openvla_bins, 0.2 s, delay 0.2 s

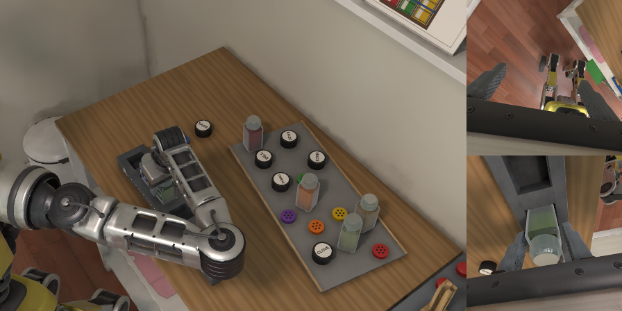R -168 72 1384, -15 48 86, -81 44 -39, 54. L -660 -262 1328, 0 67 74, 95 23 -21, 110. Base. Camera 1973, 0 -67 -74

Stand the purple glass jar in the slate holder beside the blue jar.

128 115 113 128 128 128 126 128 128 128 128 128 128 255 128 128 128
